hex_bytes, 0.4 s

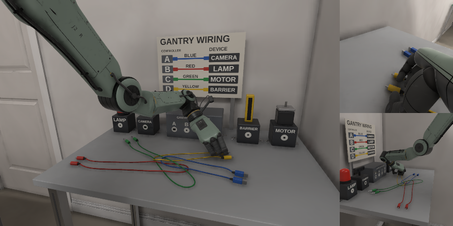R 198 385 728, 50 86 5, 10 0 -99, 14, tips 22 33 128, 23 79 130, 8 53 89, -14 49 80. Base. Camera 398, -1 29 96, 100 3 0

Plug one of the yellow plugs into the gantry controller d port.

7DA7A0869800800800E0E800800800800800800800800800800800800800800800
